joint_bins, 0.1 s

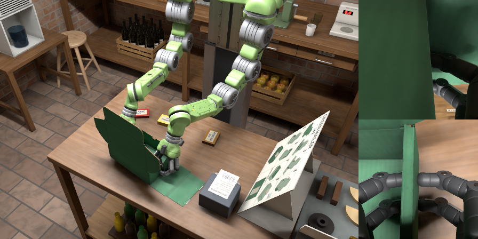R joints -10 -4 76 28 14 -78 128, 686 -123 25, 58 -2 -81, -7 -100 -2, 6, tips 19 -16 128, 18 6 127, -18 6 127, -18 -18 128. L joints -8 14 40 56 30 -100 -57, 686 110 10, 45 -5 -89, 11 99 0, 0, tips 18 9 129, 18 -5 129, -18 -7 129, -18 8 130. Torso joints 628. Base. Camera 1350 647 1071, -61 -41 -67, -55 83 -1

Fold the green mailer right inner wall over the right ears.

131 128 128 127 137 128 122 0 128 128 128 128 128 128 128 128 128 128 128 128 128 128 128 128 128 128 128 0 128 128 128 128 128 128 128 128 128 128 128 128 128 128 128 128
